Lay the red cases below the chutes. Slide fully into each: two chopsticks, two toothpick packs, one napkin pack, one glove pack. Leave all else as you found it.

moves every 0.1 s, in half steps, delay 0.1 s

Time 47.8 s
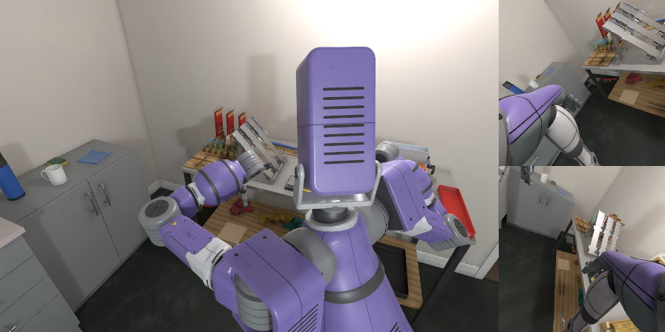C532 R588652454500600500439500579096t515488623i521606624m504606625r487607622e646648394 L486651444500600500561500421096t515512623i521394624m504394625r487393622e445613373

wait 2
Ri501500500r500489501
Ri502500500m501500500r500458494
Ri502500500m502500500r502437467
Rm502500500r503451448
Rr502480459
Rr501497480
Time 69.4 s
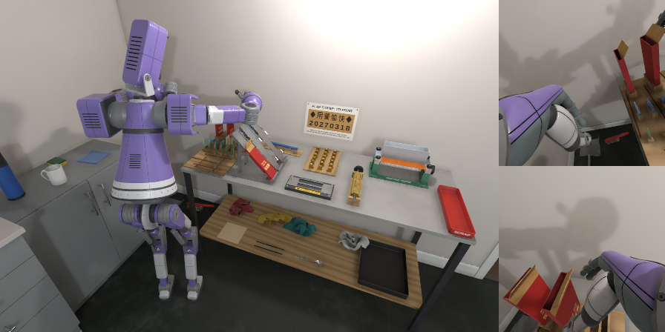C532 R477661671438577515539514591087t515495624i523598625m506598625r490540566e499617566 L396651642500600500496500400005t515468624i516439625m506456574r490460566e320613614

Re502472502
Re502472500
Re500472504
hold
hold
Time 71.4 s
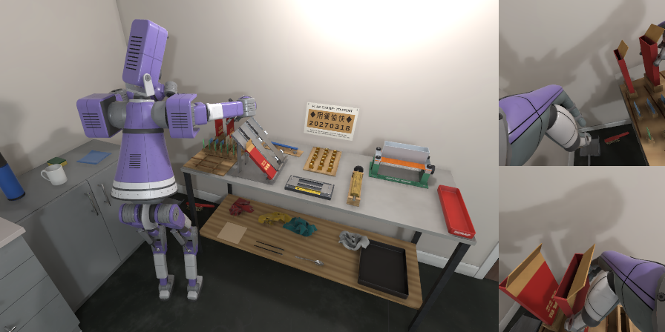C532 R466675675438577515540514591074t515503625i524592626m506593625r490541563e495613574 L396651642500600500496500400005t515468624i516439625m506456574r490460566e320613614

R500460498514500494500t500508500i500496500m500493499
R500442498516500492500t500509500i500496500r500500497
R502430496516500492500m500494500
R518432488506500490500m500495500r500501497
R540442478496500486500
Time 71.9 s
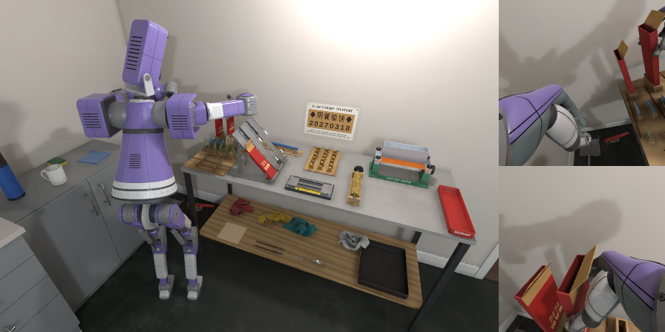C532 R467663675442578524540501592072t515504624i524591625m506591625r490541559e498609569 L396651642500600500496500400005t515468624i516439625m506456574r490460566e320613614

R570460464492500480500e516474466
R592476452488500472500r500501499
R598484448486498470500
R600484448486498470500
R604484448486500468500
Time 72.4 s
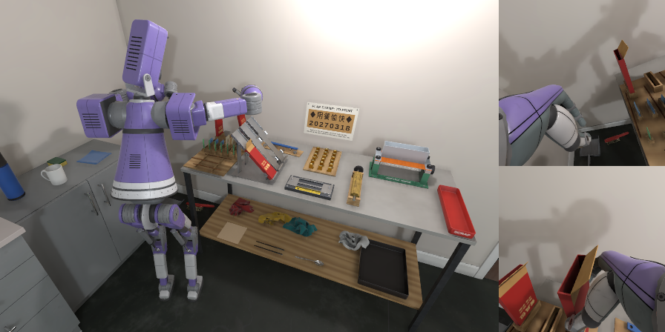C532 R487653665460590518540499592072t515504624i524591625m506591625r490542557e503604559 L396651642500600500496500400005t515468624i516439625m506456574r490460566e320613614

R600484448486500468500
R598486446486500470500
R594488440486500470500
R580498428486500474500
R566506414488500478500
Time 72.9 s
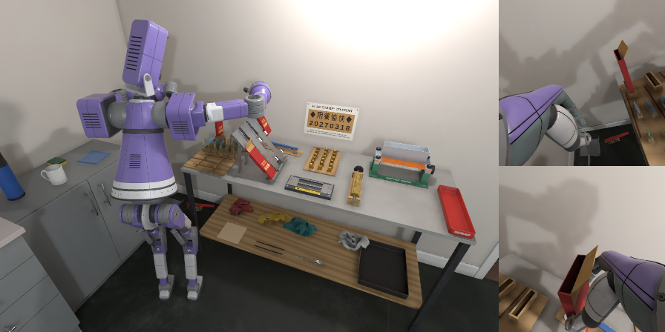C532 R513650651485599507540499592072t515504624i524591625m506591625r490542556e505604549 L396651642500600500496500400005t515468624i516439625m506456574r490460566e320613614

R542516404492500482500
R520524398494500488500
R508528396496500492500e496532402 Le498500500
R504530396498500494500
R500534394496500494500
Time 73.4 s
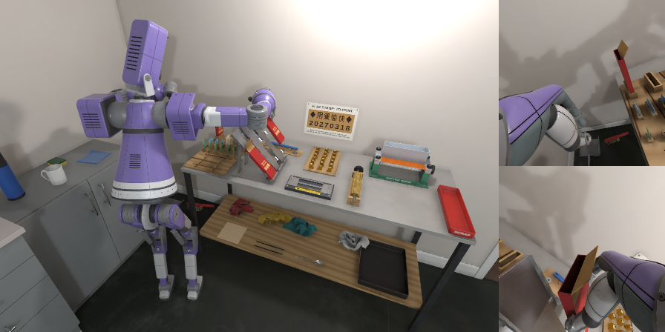C532 R527654623504600499540499592072t515504624i524591625m506591625r490542556e507609526 L396651642500600500496500400005t515468624i516439625m506456574r490460566e320613614

R502532392496500494500
R502528400496500496500e470526410
R502528408496500496500e464528418
R500522428
R500516450498500498500
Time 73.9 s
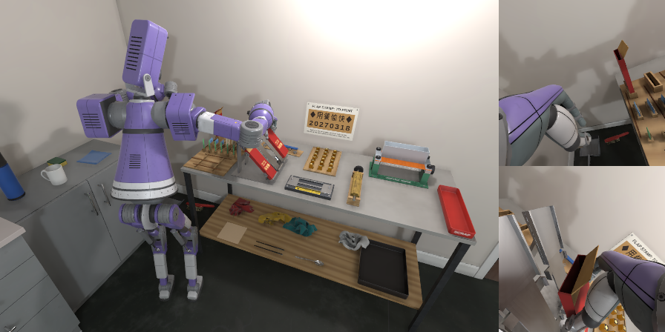C532 R528662595509600497540499592072t515504624i524591625m506591625r490542556e500617501 L396651642500600500496500400005t515468624i516439625m506456574r490460566e320613614

R500506476
R500502492
hold
hold
R490516506498500500500
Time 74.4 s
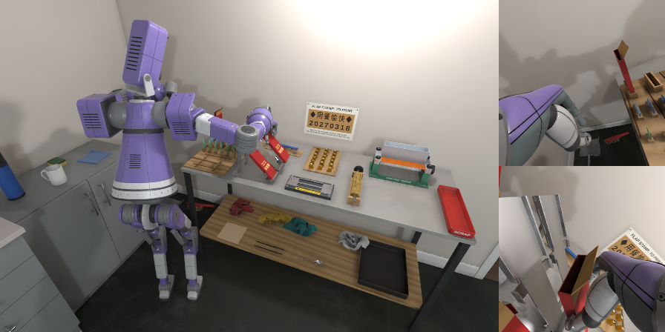C532 R528664588510599496540500592072t515504624i524591625m506591625r490542556e496618495 L396651642500600500496500400005t515468624i516439625m506456574r490460566e320613614

R480532512496502500500
R472544516496502498500
R466550516496502498500e510506518
R470542514496502498500
R478530512
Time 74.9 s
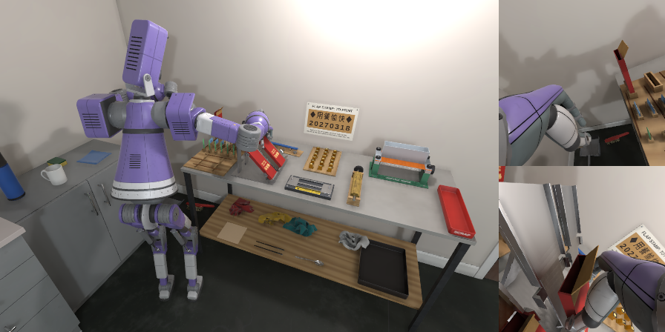C532 R521675591511599493541502591072t515504624i524591625m506591625r490542556e498618498 L396651642500600500496500400005t515468624i516439625m506456574r490460566e320613614

R480524508
R482520506t500507500m500496500r500501499
R490512504t500502500i500499500m500499500r500501500
R498506502t500499500i500501500m500501500r500499500
Rt500499500i500502500m500501500r500499501
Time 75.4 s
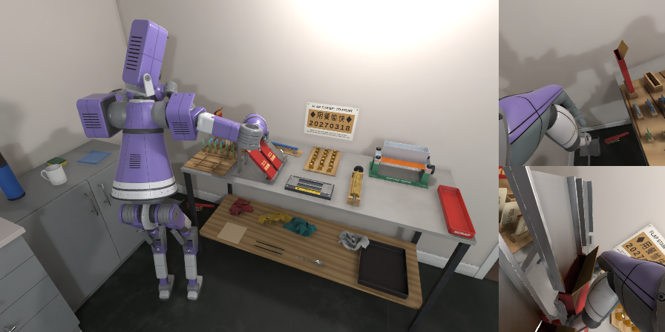C532 R517680593511599492541503591073t515503624i524591625m506591625r490543556e499618500 L396651642500600500496500400005t515468624i516439625m506456574r490460566e320613614

R500502500t500498500i500502500m500502500
Rt500498500i500503500m500503500
Rt500494500i500505500m500505500r500500501
Rt500494500i500505500m500505500r500499505
Rr500499505
R502496500r500499506
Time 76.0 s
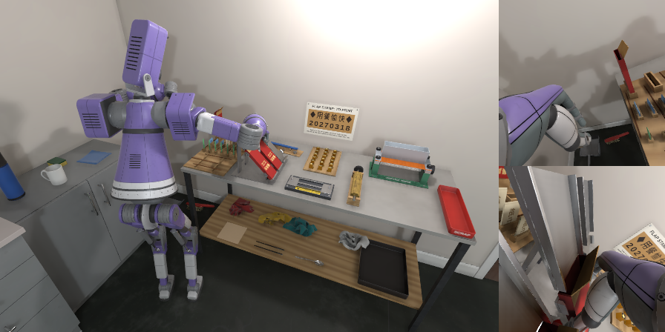C532 R517680593511599492541503591086t515496624i524598625m506597625r490542558e499618500 L396651642500600500496500400005t515468624i516439625m506456574r490460566e320613614

R508476496r500499505
R516454496e498500492
R524440514500500502500e506500510
R532436538502500504500
R532448576504500506500
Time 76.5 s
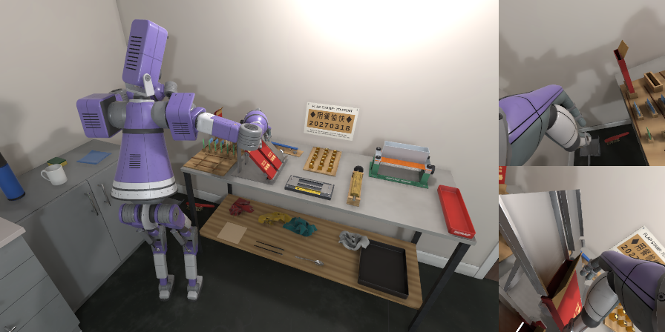C532 R519673593511599492541503591088t515495624i524599625m506598625r490540566e499618500 L396651642500600500496500400005t515468624i516439625m506456574r490460566e320613614

R528464606504500508500
R526472620504500508500
R526472622504500508500
R520472620506500510500
R508474620508500512500
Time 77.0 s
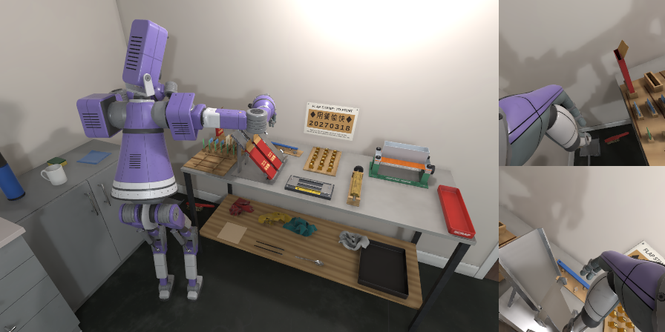C532 R528661621503600495541503591088t515495624i524599625m506598625r490540566e507609527 L396651642500600500496500400005t515468624i516439625m506456574r490460566e320613614

R482480618510500514500
R456488606512500518500
R428496590512502522500e486484566
R408502570512502524500e488488546
R394504558514500524500e490494530
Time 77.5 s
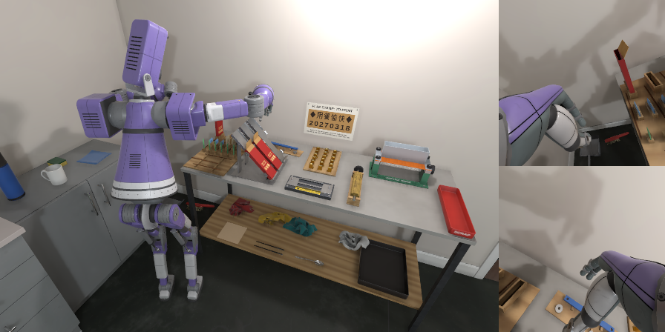C532 R519657652486599503541503591088t515495624i524599625m506598625r490540566e504603554 L396651642500600500496500400005t515468624i516439625m506456574r490460566e320613614

R390508550514500524500
R388510550514500526500
R390512548514500526500
R388508550514500526500
R392510546512500526500e482502542
